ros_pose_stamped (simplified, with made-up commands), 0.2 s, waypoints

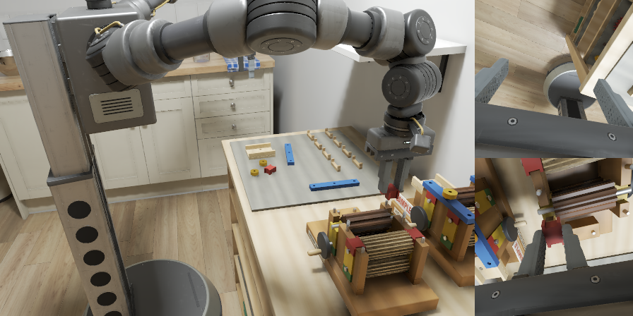R 538 -567 184, -1 2 -100, -99 17 1, 23. L 552 310 220, 0 0 -100, 0 -100 0, 110. Base. Camera 68 -1049 575, 27 85 -46, 95 -32 -5
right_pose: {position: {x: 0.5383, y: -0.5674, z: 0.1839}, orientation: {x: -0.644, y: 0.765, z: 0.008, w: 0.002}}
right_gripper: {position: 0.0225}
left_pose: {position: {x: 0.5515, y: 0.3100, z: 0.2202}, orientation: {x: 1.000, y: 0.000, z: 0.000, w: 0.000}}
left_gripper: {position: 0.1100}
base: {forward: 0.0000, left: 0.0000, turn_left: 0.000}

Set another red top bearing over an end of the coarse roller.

right_pose: {position: {x: 0.5432, y: -0.5799, z: 0.1657}, orientation: {x: -0.650, y: 0.760, z: 0.005, w: -0.001}}
right_gripper: {position: 0.0000}
left_pose: {position: {x: 0.5516, y: 0.3103, z: 0.2201}, orientation: {x: 1.000, y: 0.000, z: 0.000, w: 0.000}}
